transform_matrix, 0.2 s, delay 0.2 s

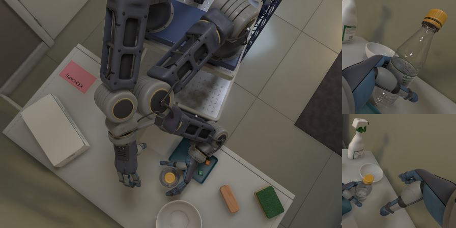R 701 60 286, 1 25 -97, 97 22 7, 81, tips 13 -10 103, 18 89 104, 3 90 105, -10 90 102. L 712 135 80, 56 -81 -18, -82 -57 -1, 81, tips 13 11 103, 18 -89 104, 4 -90 105, -11 -90 102. Camera 688 136 1025, -19 -7 -98, -38 92 1
right matrix: -0.235 0.972 0.014 0.701 0.943 0.224 0.247 0.060 0.237 0.071 -0.969 0.286; gripper: 0.081; thumb: 0.013 -0.010 0.103; index: 0.018 0.089 0.104; middle: 0.003 0.090 0.105; ring: -0.010 0.090 0.102
left matrix: 0.095 -0.822 0.562 0.712 -0.157 -0.570 -0.807 0.135 0.983 -0.012 -0.183 0.080; gripper: 0.081; thumb: 0.013 0.011 0.103; index: 0.018 -0.089 0.104; middle: 0.004 -0.090 0.105; ring: -0.011 -0.090 0.102

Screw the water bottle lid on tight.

right matrix: -0.245 0.969 0.014 0.700 0.941 0.234 0.246 0.056 0.235 0.073 -0.969 0.286; index: 0.018 0.088 0.105; middle: 0.003 0.089 0.105
left matrix: 0.096 -0.822 0.561 0.712 -0.157 -0.569 -0.807 0.135 0.983 -0.011 -0.184 0.080; middle: 0.004 -0.089 0.105; ring: -0.011 -0.089 0.102
